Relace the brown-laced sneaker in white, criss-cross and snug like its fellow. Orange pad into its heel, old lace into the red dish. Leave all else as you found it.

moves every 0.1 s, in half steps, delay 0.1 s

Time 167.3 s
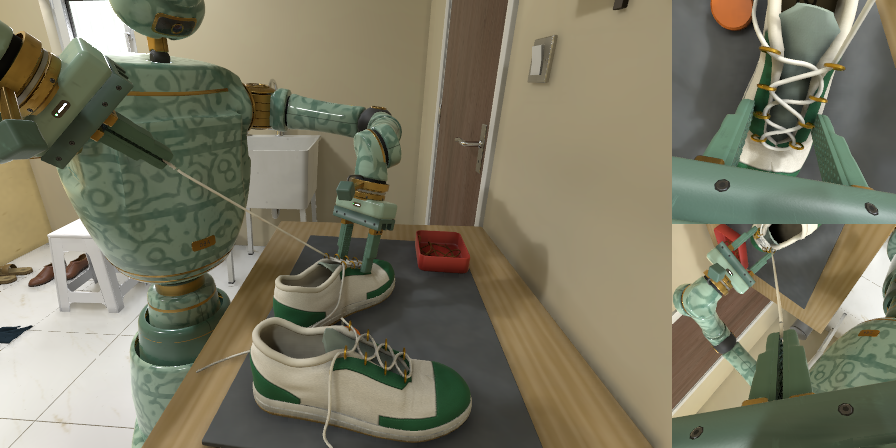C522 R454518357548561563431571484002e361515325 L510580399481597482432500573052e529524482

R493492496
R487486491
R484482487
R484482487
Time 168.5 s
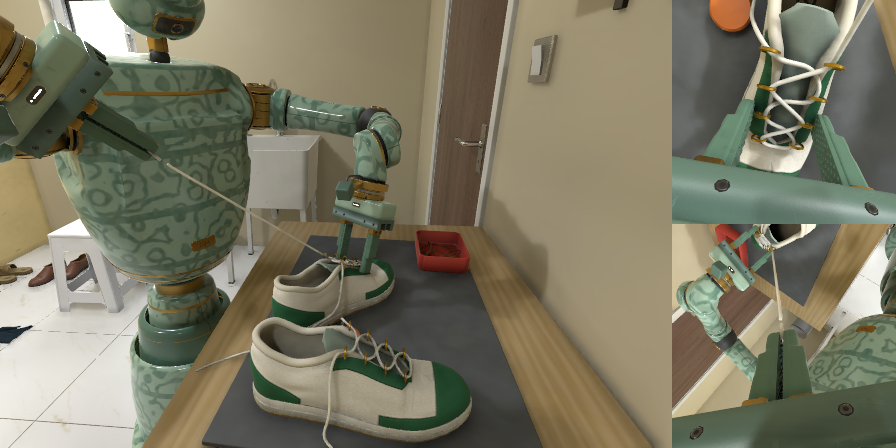C522 R451515355548561563431571484002e359514326 L510580399481597482432500573052e529524482

hold
hold
hold
R499500502
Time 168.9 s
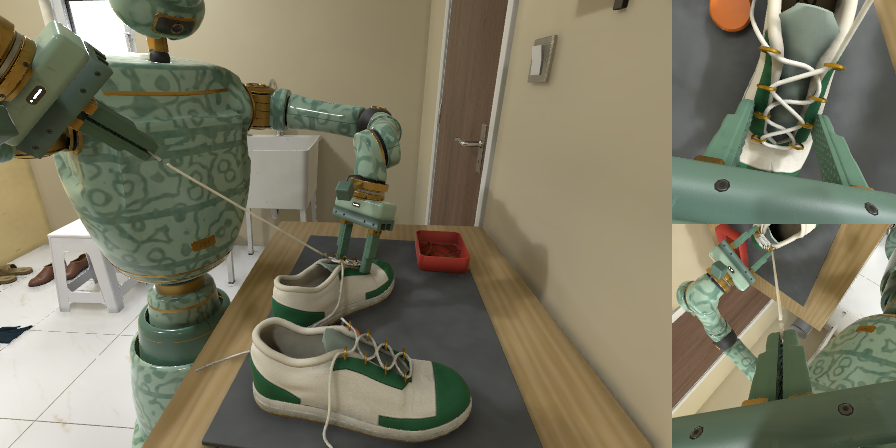C522 R451515355548561563431571484002e359514326 L510580399481597482432500573052e529524482

R511514513
R525526526499500502500 L502500501
R526524538497502505500 L506500501500506500500
R519512546496506507500e515492497 L512500499500512500500
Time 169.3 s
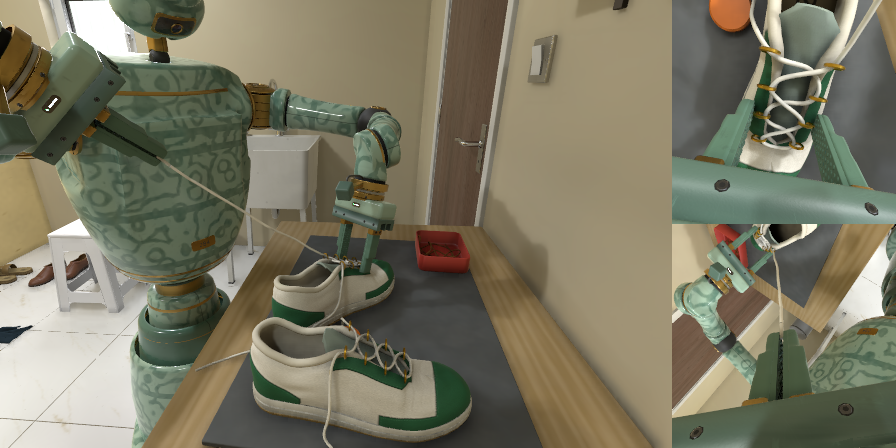C522 R454518357548561563431571484002e361515325 L510580399481597482432500573052e529524482

R510500555493510510500 L515500497500518500500
R504492558492510512500 L516500495499520497500
R502488557493510514500 L519500494499524497500
R501488559493510514500 L519498494498526499500
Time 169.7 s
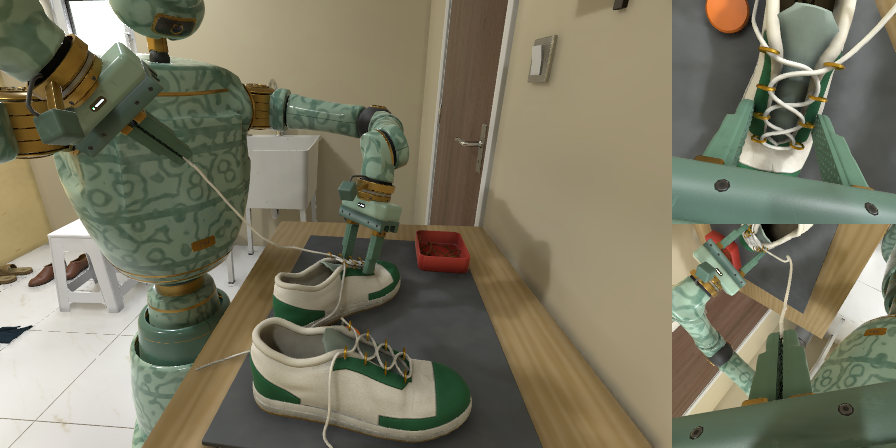C522 R456518369547568557425564485002e367511325 L513580399479597486443500582052e529523479

R503488560493510514500 L519498494498528499500
R503486560491510513500 L518498496498528499500
R503488560491510513500 L519496494500530500500
R506490564493510514500 L519496494500530500500
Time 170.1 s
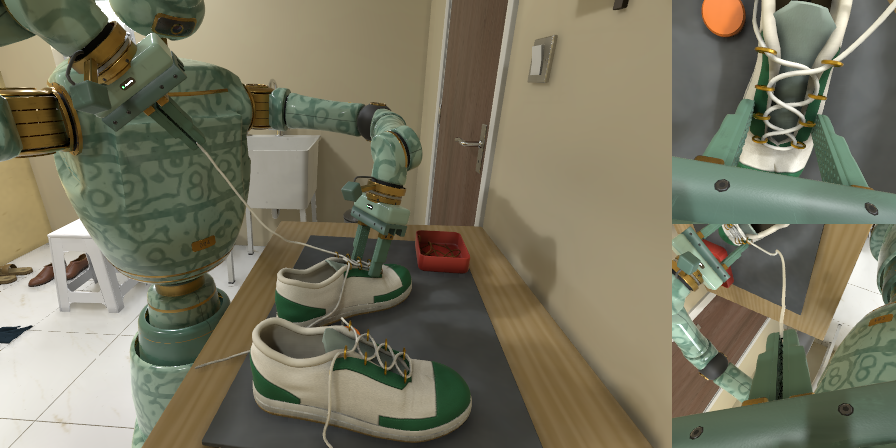C522 R457516382543576549417555488002e376504325 L517581397476597490460500592052e528521475

R510492564495508513500 L517496493500530500500
R512494565495506513500 L517498493498530499500
R516500565496502512500 L514498494498530499500
R520504566499500511500 L514498494498530499500
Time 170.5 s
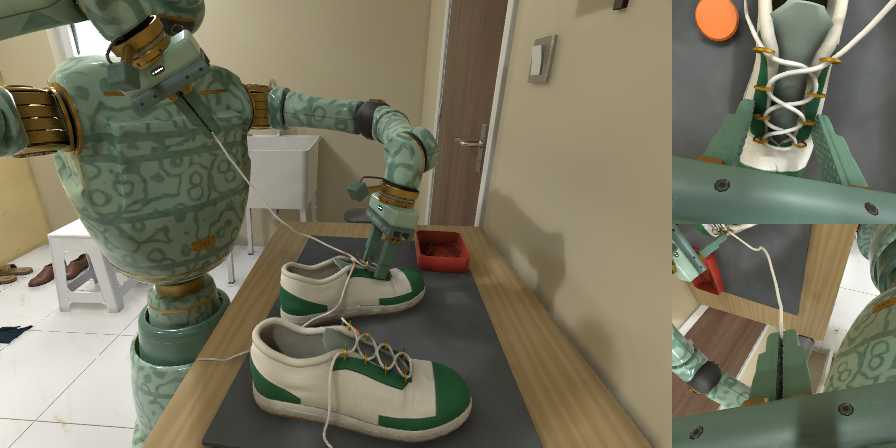C522 R459515395537582544412546490002e389496327 L521581396474597496481499598052e527519470

R525504569501498512500e570466525 L515496492498528499500
R525506569500498513500 L514496494498526499500
R526506572499498511500 L512498495498524499500
R526508572499498511500 L509498496500524500500
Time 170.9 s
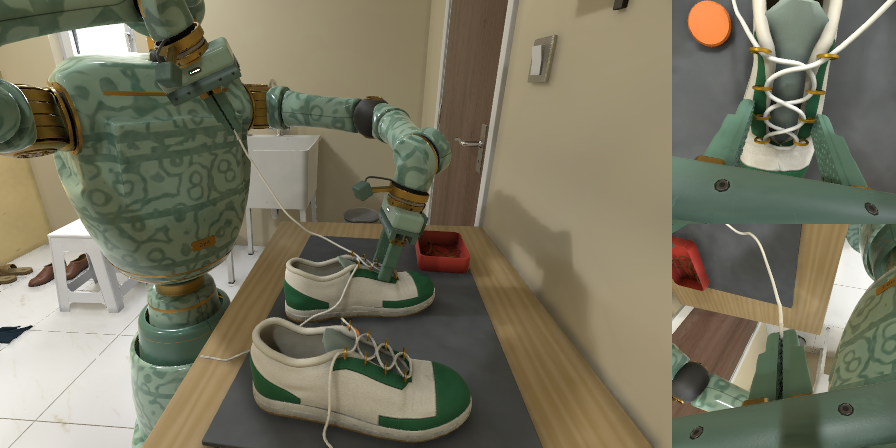C522 R463516408530585544408538489002e400490332 L524580394474597499499500600051e525517466

R526512572501498512500 L509498496501520498500
R526520572501498512500 L508496497500516500500
R523534566498498508500 L504496500500510500500
R517548558495498506500
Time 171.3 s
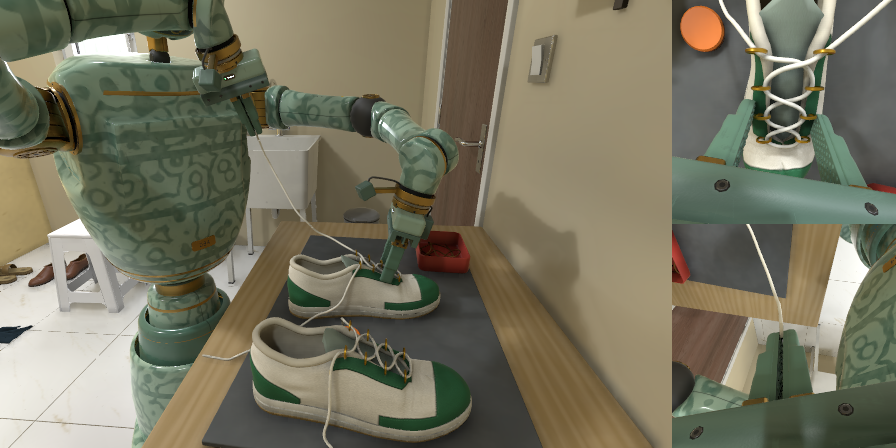C522 R469519423521587544405530487002e416486341 L525581394474597504513500599051e523516462

R513568549494498504500
R510584546493500501500
R509592543491500500500
R506564528
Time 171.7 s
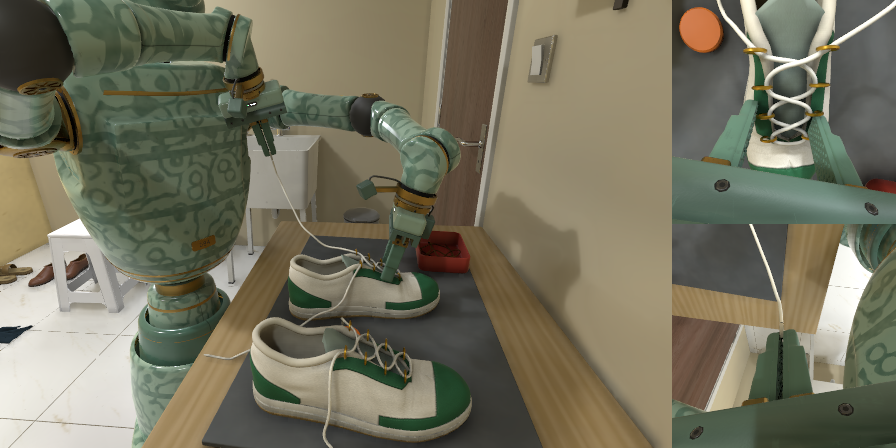C522 R472533434518590540404525485002e427489348 L526580393474597504515500599046e523516462

R501526512 L499500502
hold
hold
hold
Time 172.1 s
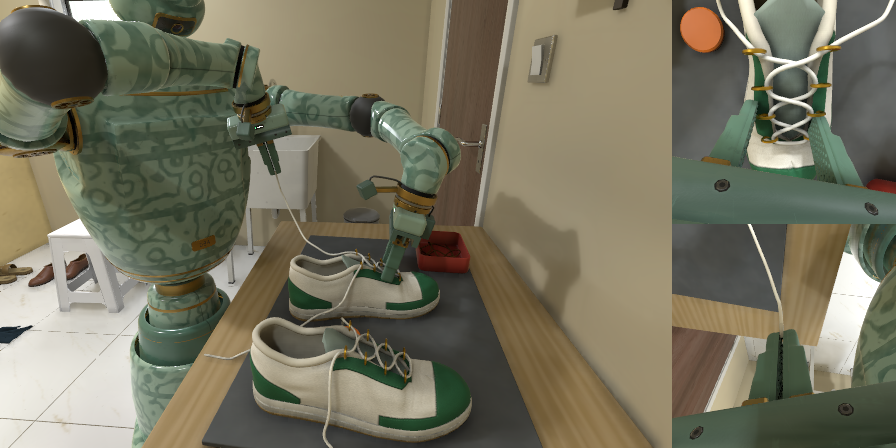C522 R473542438518591538405525484002e431492351 L526580393474597504515500599046e523516462

hold
hold
hold
hold
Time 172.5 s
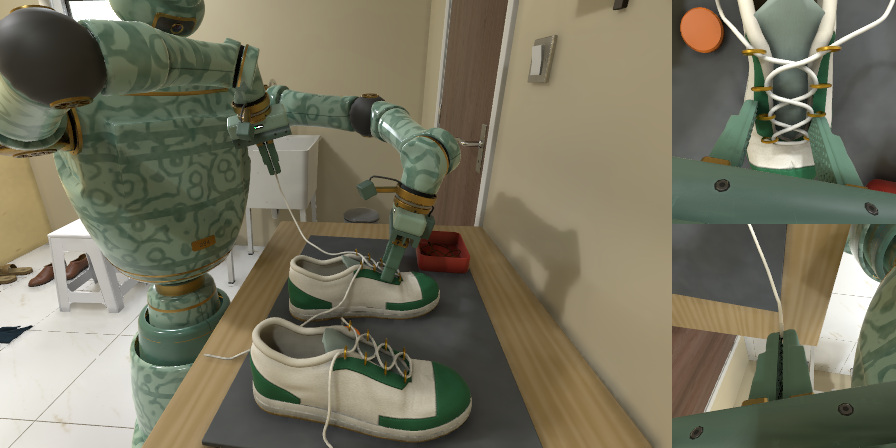C522 R473541438518591538405525484002e431492351 L526580393474597504515500599047e523516462

hold
hold
hold
hold
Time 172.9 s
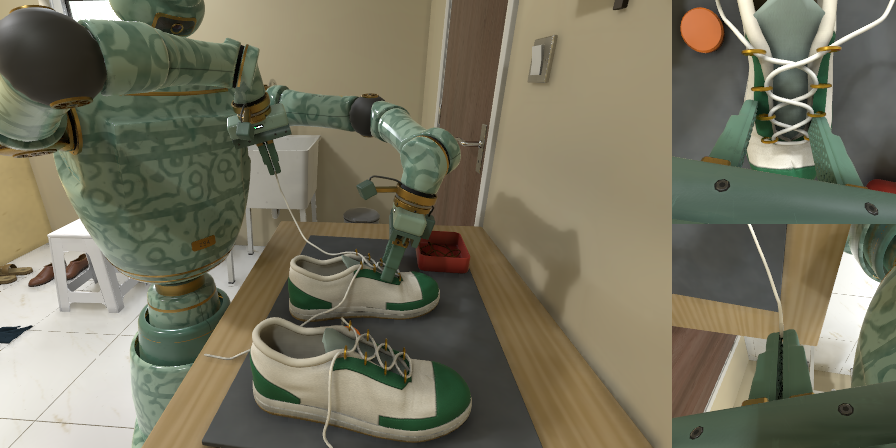C522 R473541438518591538405525484002e431492351 L526580393474597504515500599047e523516462

hold
hold
hold
hold
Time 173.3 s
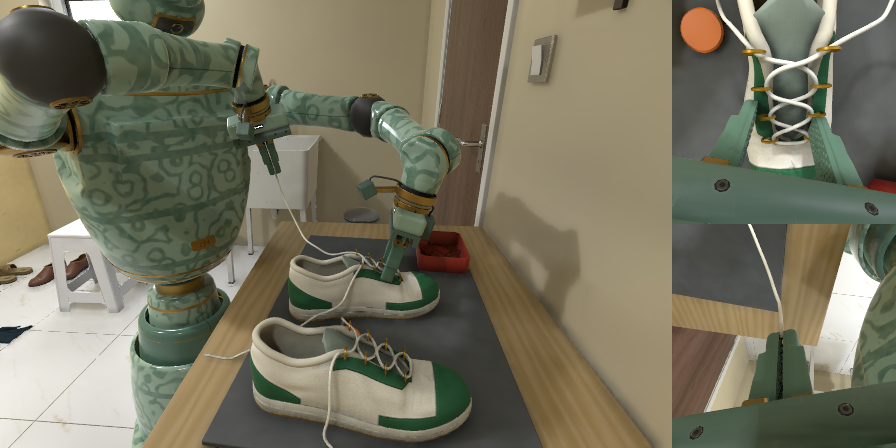C522 R473541438518591538405525484002e431492351 L526580393474597504515500599047e523516462

R499536506498500499522 L499500502500500500528
R499570511496500500500 L502494501
R499588511496500500500 L506474501
R497586510496500500500 L512450499
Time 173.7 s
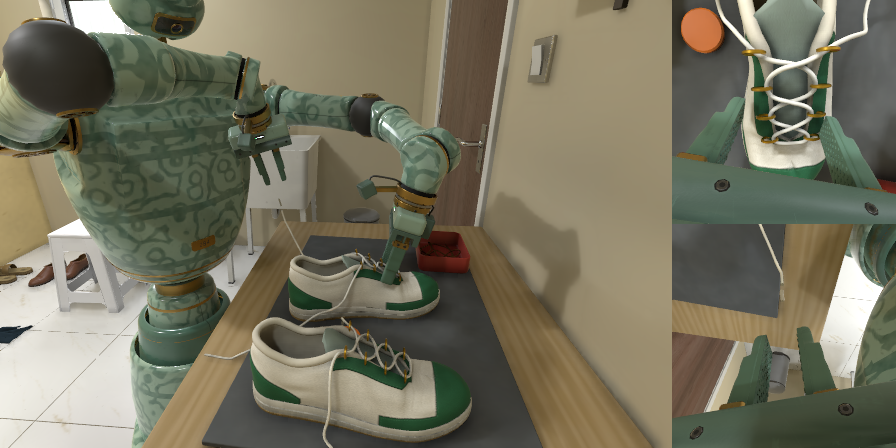C522 R473551439518592536405525484024e434498353 L526580393474597504515500599075e523515462

R495588509496500500500 L511440497500496500500
R497588510496498500500 L505444494501488498500
R499588511496500500500 L496452491505464494500
R499586511496500500500 L487460486511440492500
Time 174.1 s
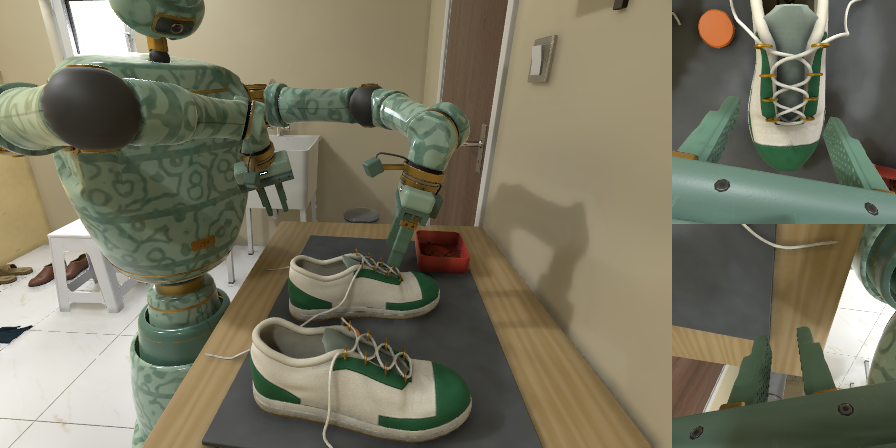C522 R473567440517592534405524483024e437507355 L528570393475597503511500599075e523510461

R497586510495500497500 L481468481511428492500
R497580510496500498500 L476480476511428492497
R499550506 L473490473512426490500
R499516502 L472496467512426490500
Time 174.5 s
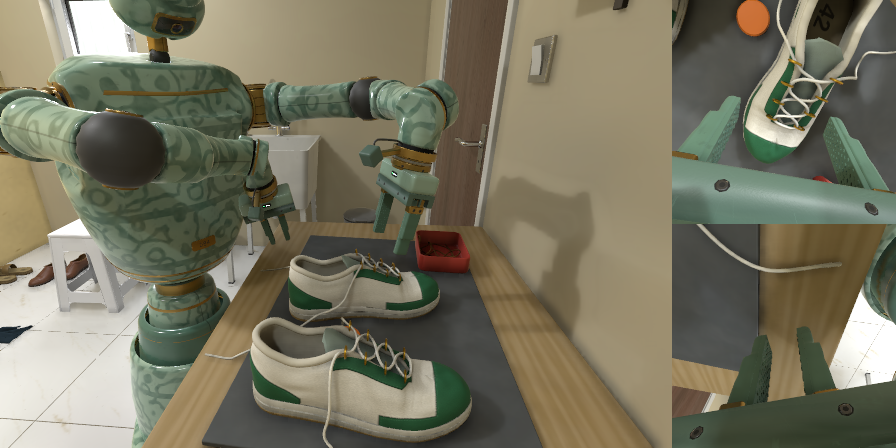C522 R473587443518594531405524482024e440520359 L524563388481598499459493591071e522507460

R498500499498500499500 L471500465512426490500
R497492496 L471504465511426492500
R497460487 L469508464511426492500
R495424475 L469510464512426490497
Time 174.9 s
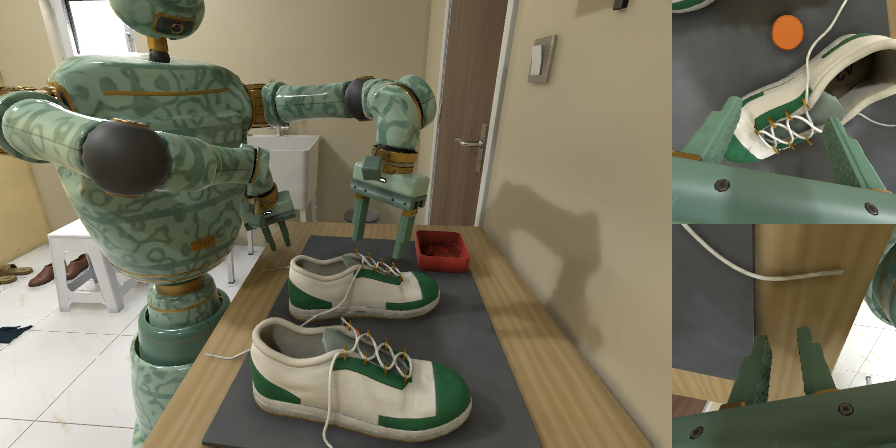C522 R473587442518594530405524481024e440519359 L519563382488599499422491562072e520507455

R491404466499500497500 L467518467512428490500e472518459
R487406460 L470530471510430489500
R486422443496502498500 L475550478509438491500
R485436425492506498500 L478564482508444493500
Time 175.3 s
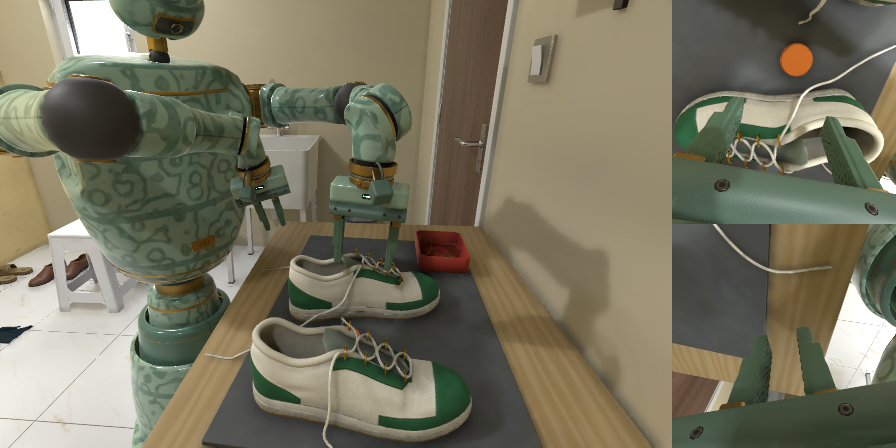C522 R471568435520593530405526482024e433503350 L512568374496600503400496509069e512512445

R479458401486510497500 L477578484508448493500
R473474383481512497500 L476578485508454493500
R471482373481512497500 L484552492505472496500
R471482368479514496500 L492518498501488498500
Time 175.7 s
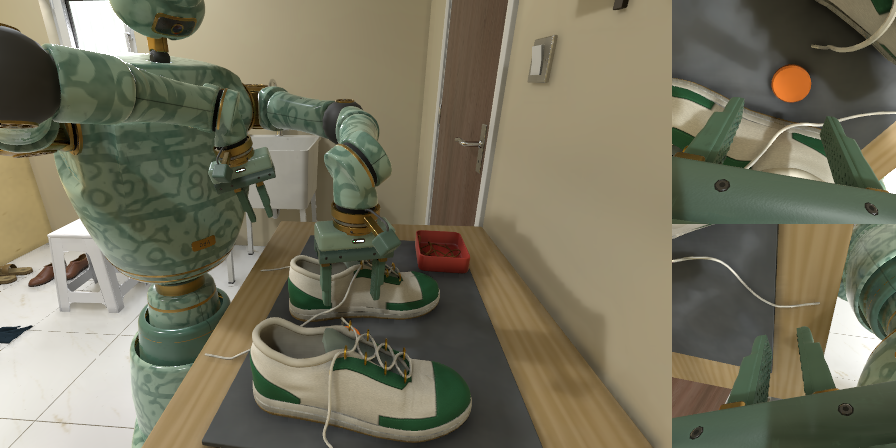C522 R467560416523595520405527485024e422496341 L508582371499600507403501477069e507519440

R469484367479514496500 L499500502498498499500
R469484367479514496500
R469482367479514496500
R469482367479514496500
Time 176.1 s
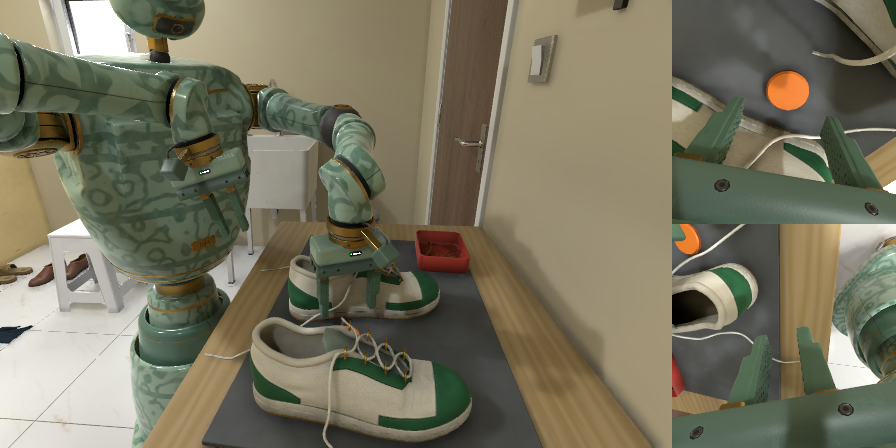C522 R461556386529596503405529491024e395493329 L507585371500600507404502472069e507520439

R469482367479514496500
R472484375481512497500
R482490421487508500500
R492496467
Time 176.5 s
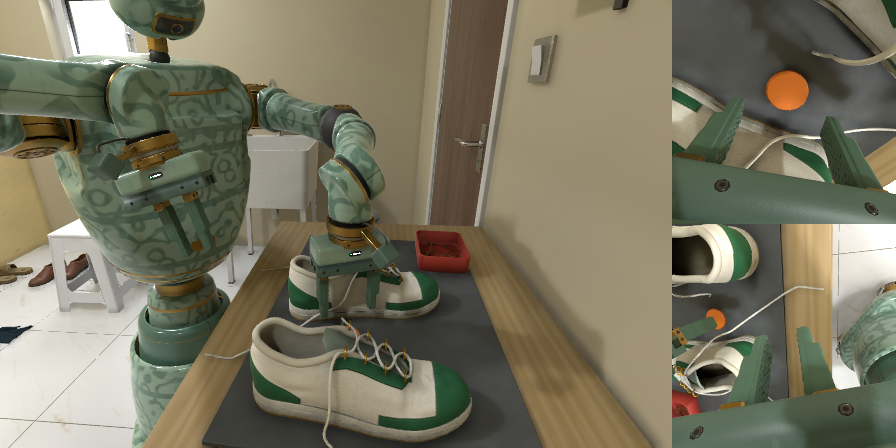C522 R456553362531594490405531496024e379494326 L507585371500600507404502472069e507520440

R498500495497502501500
hold
L498502499500500500497
R499500502 L498526499
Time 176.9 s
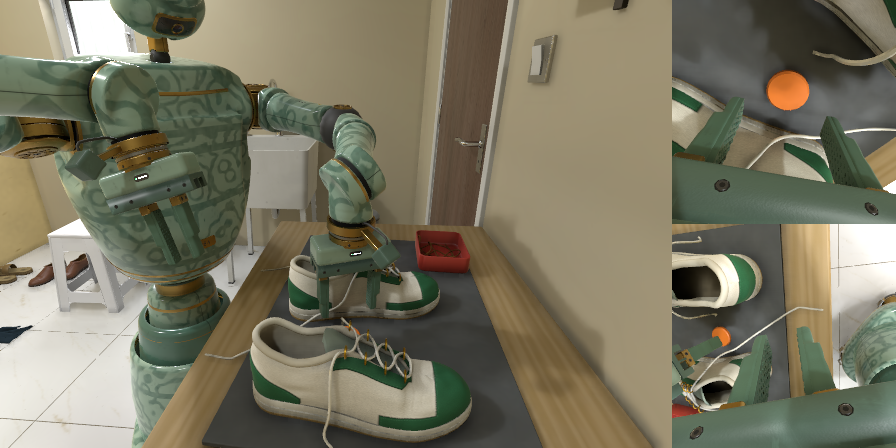C522 R455553358531594487405531497024e377495326 L507585371500600507404502472069e507520440

L500550500
L500554500
L500544500
L500534500
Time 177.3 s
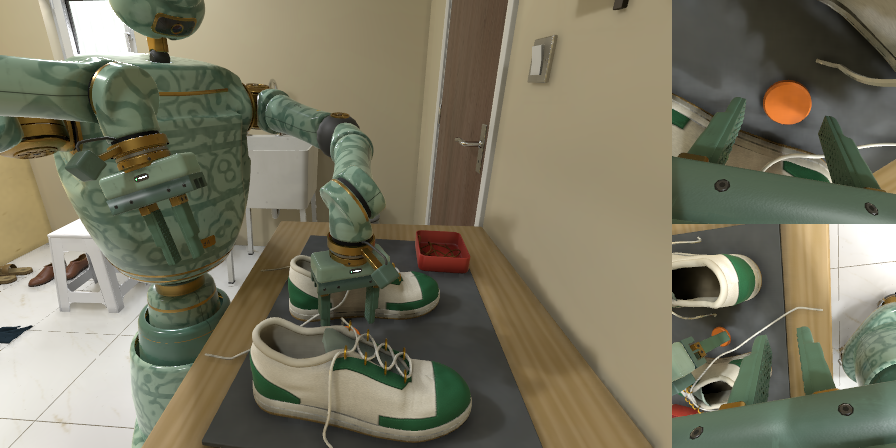C522 R455553358531594487405531497024e377495326 L507593370499600507404501472066e505526438

L500526500
L499514502
hold
hold
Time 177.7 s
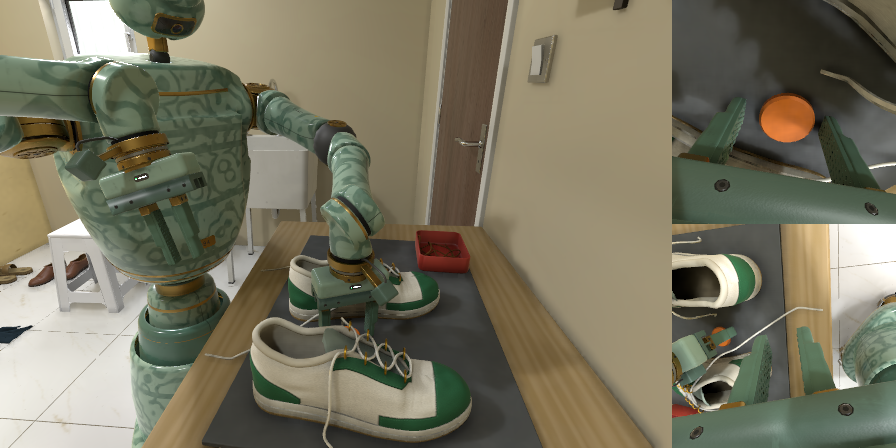C522 R455553358531594487405531497024e377495326 L507598370499600507404501472065e504528438

L499504502501500498476
hold
hold
hold
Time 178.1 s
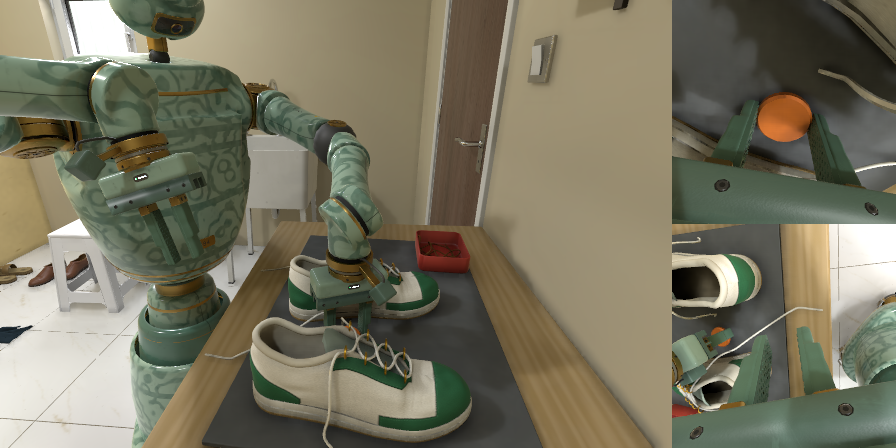C522 R455553358531594487405531497024e377495326 L507598370500600507404501472045e504528438

hold
L502504501500500500496
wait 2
L499462506500502500500
L497420510500504500500
L494392512498504499500
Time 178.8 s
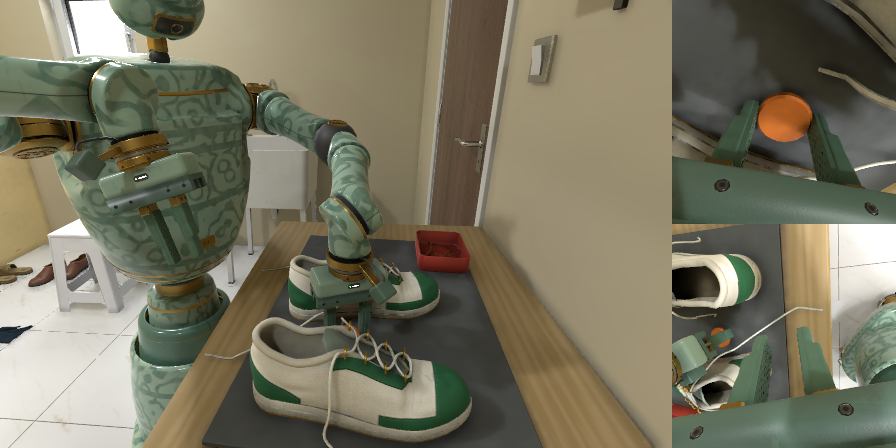C522 R455553358531594487405531497024e377495326 L507593371500600506404501473045e507524440

L490390515498506499500
L485398524497506501500
L480412535497508501500e533456537
L472432555496514500500
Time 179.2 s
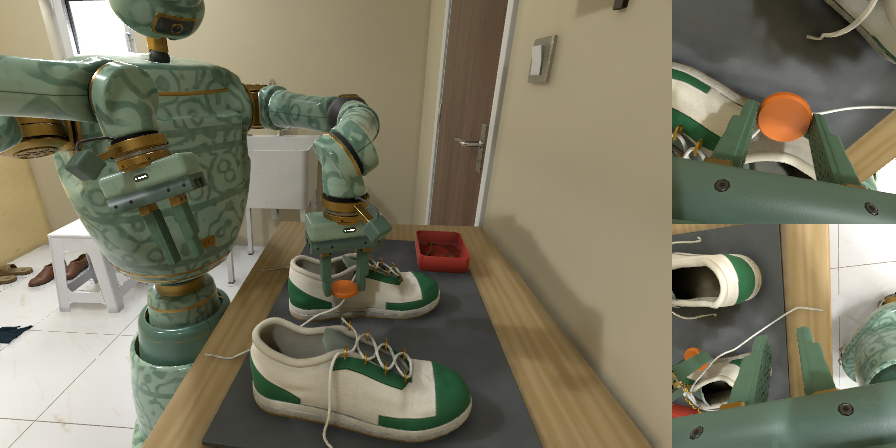C522 R455553358531594487405531497024e377495326 L505575374501600505403502476045e512514444

L464454569493520501500
L463482571495518502500
L467504564497510501500
L480510539
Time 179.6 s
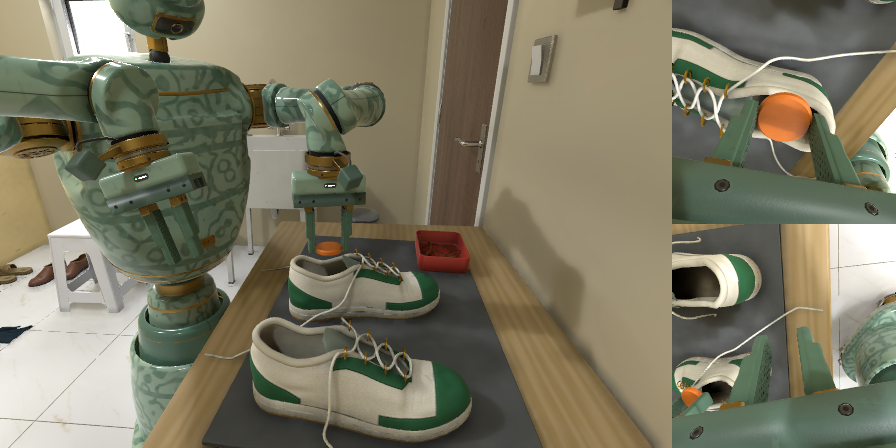C522 R455553358531594487405531497024e377495326 L498565388501600500401501488045e522511458

L492504516
hold
hold
L500522500
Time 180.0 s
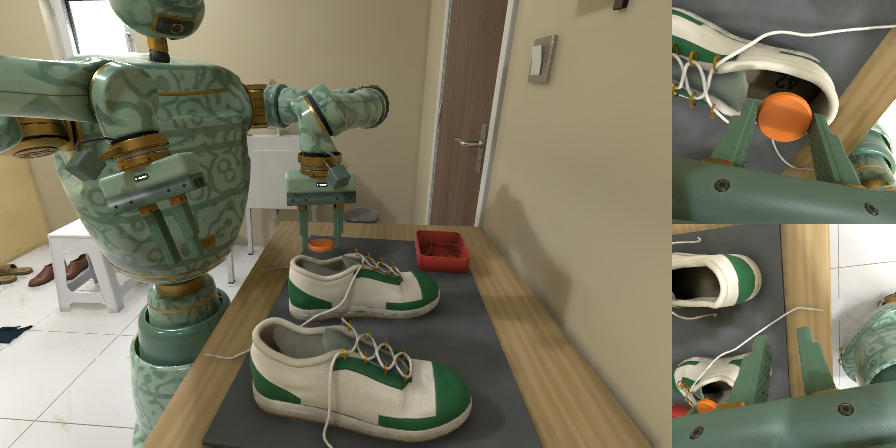C522 R455553358531594487405531497024e377495326 L496566391500600500401500488045e522511460

L500544500
L500556500
L500552500501502503500
L500550500500502504500
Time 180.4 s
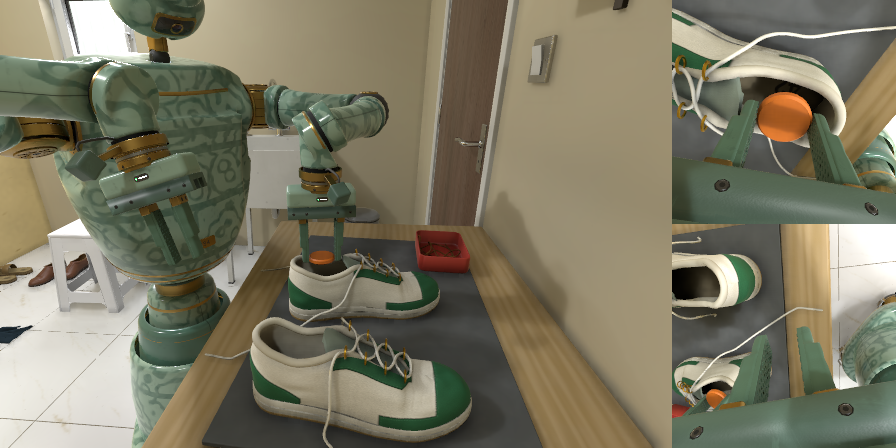C522 R455553358531594487405531497024e377495326 L497574391500600500401500488045e522515460

L497546501499500506500
L497544501
L500548500500498509500
L500532500499500506500
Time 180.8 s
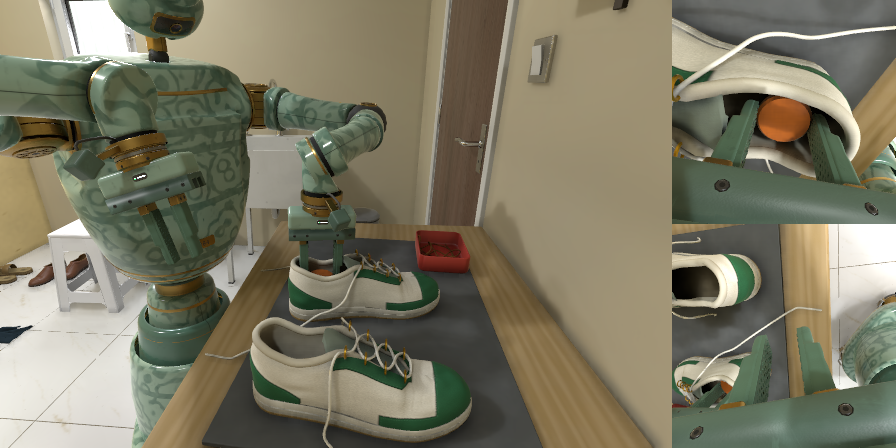C522 R455553358531594487405531497024e377495326 L496585391496600500401496489045e522523460

L499526502498500504510
L499516502498500504505
L504508502
L504504502
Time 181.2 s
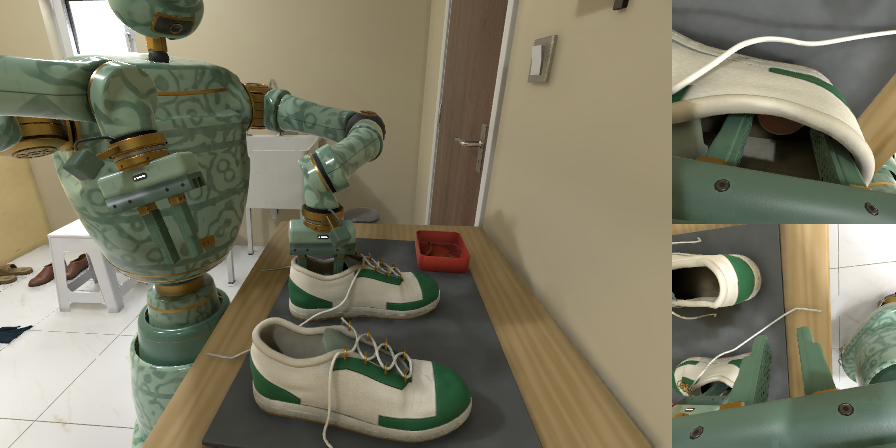C522 R455553358531594487405531497024e377495326 L495588391495600500401495489049e521525460

hold
hold
hold
hold
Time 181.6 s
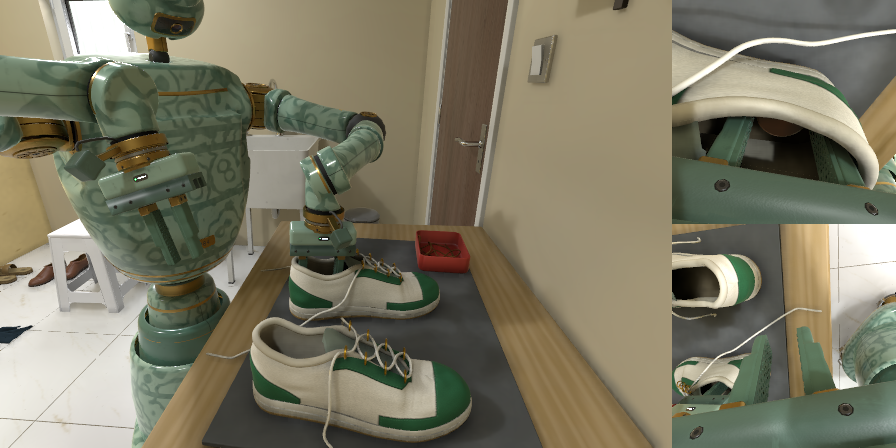C522 R455553358531594487405531497024e377495326 L495589391494600500401494489049e521526460

hold
hold
L504492502500500500500
L505486503
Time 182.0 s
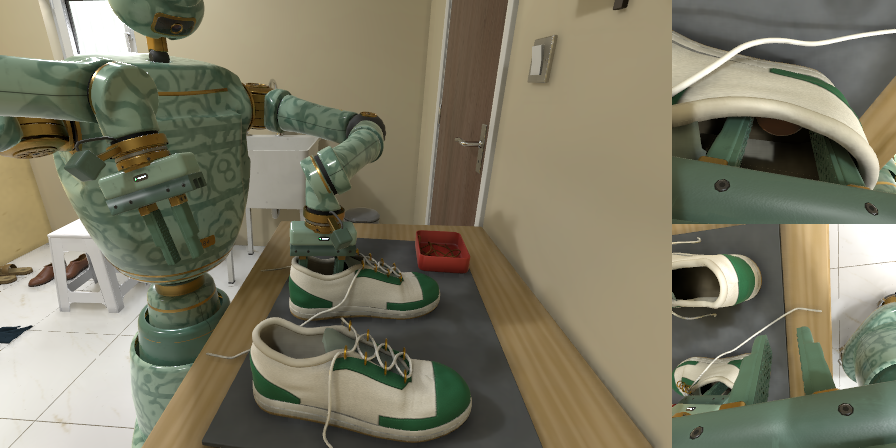C522 R455553358531594487405531497024e377495326 L495589391494600500401494489049e521526460

L504480500
L502478501499500497500
hold
hold
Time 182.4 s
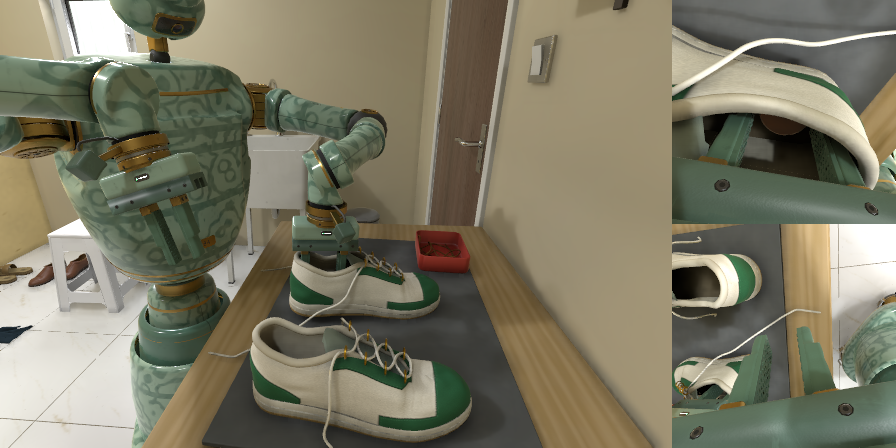C522 R455553358531594487405531497024e377495326 L496586391495600500401495489049e522523460

L500496500
L500496500500500500490
L500498500500500500490
L500498500500500500490
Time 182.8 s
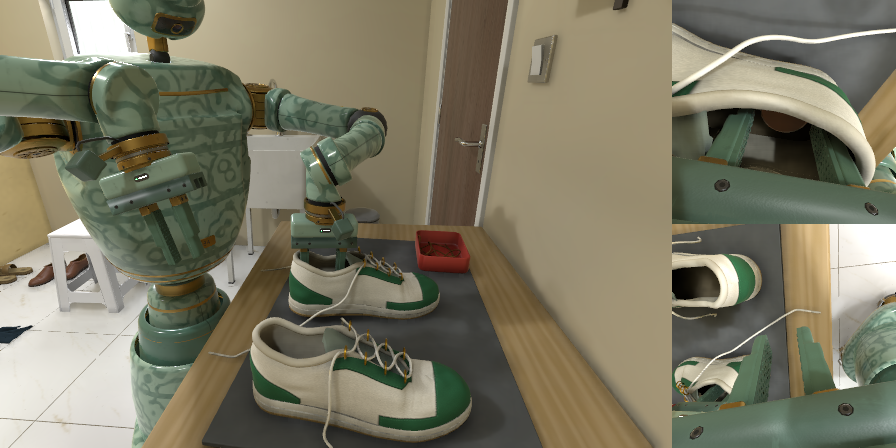C522 R455553358531594487405531497024e377495326 L496585391495600500401495489039e522523460

L500500500500500500483
hold
hold
L502488501
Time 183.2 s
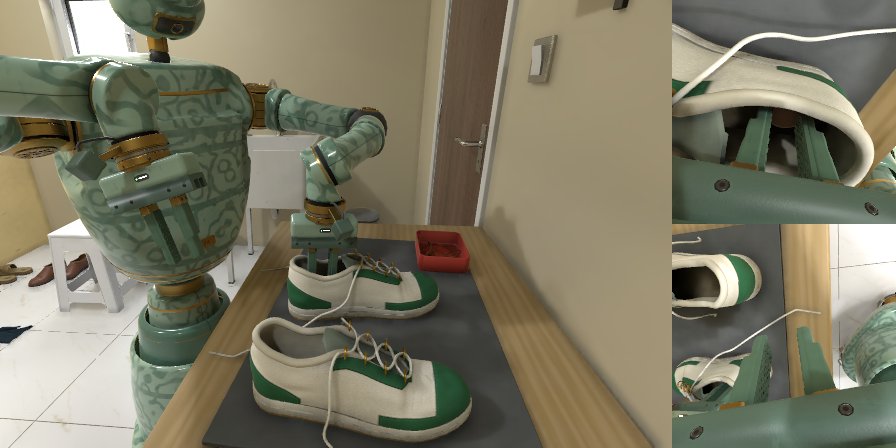C522 R455553358531594487405531497024e377495326 L496585391495600500401495489022e522523460

L508468502500500496500
L510450503501500494500
L510442503501500494500e503466499
L506432501500500496500e501462498
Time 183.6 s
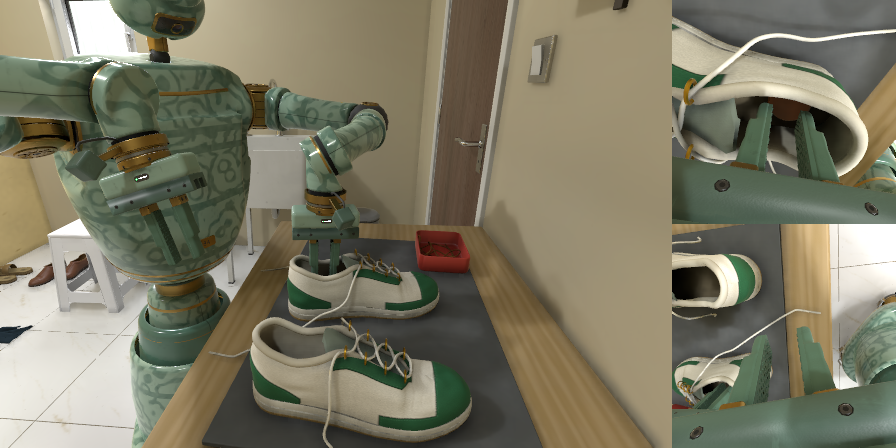C522 R455553358531594487405531497024e377495326 L498578391498600500401498489022e522518460

L502420501e501452498
L501416507495500497505e505454512
L505426521486500497500
L510436532477500497506
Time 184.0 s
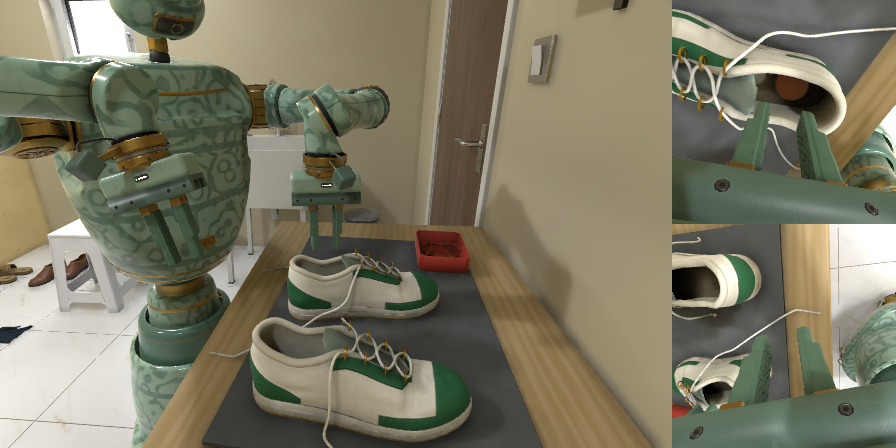C522 R455553358531594487405531497024e377494326 L498563392501600497401501489027e524509464

L514448543470500498500
L516454547466500496507
L516456547464500495500
L510466537473500495500
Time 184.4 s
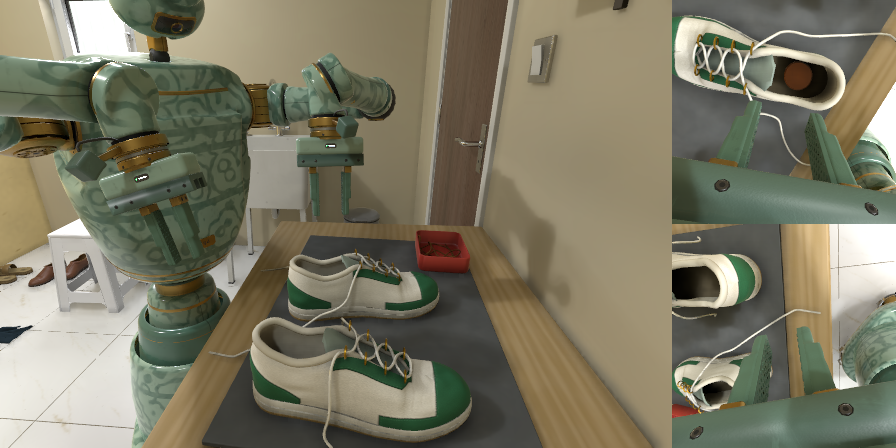C522 R455553358531594487405531497024e377495326 L501552401503597475401500489040e530510483

L504482518487500498500
L500496504
hold
hold
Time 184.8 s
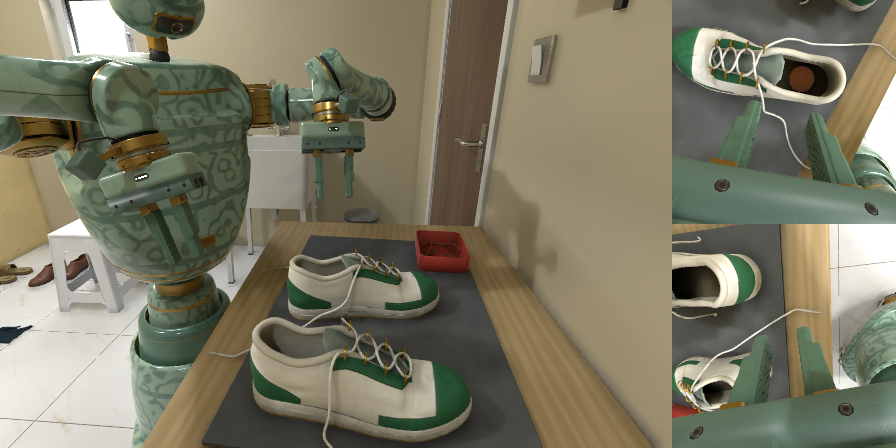C522 R455553358531594487405531497024e377495326 L502548404504594466401501489040e530510488

hold
hold
hold
hold
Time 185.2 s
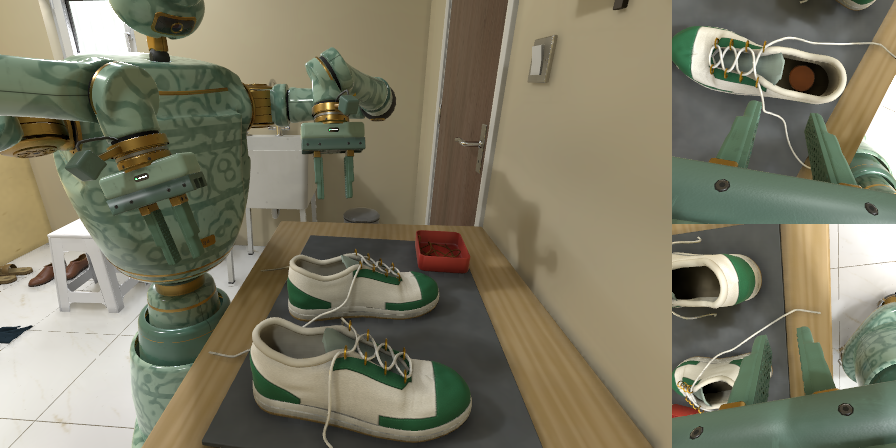C522 R455553358531594487405531497024e377494326 L502549404504594467401501489040e530510488

hold
hold
hold
hold
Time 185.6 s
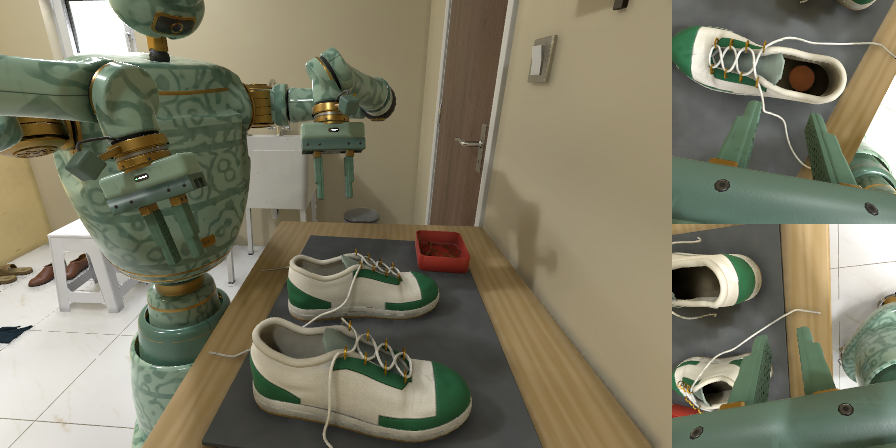C522 R455553358531594487405531497024e377494326 L502549404504594467401501489040e530510488

hold
hold
hold
hold
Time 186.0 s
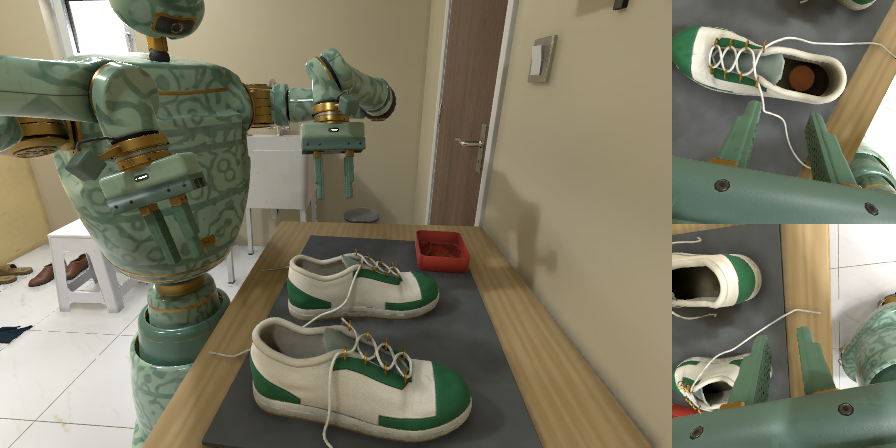C522 R455553358531594487405531497024e377494326 L502549404504594467401501489040e530510488

done
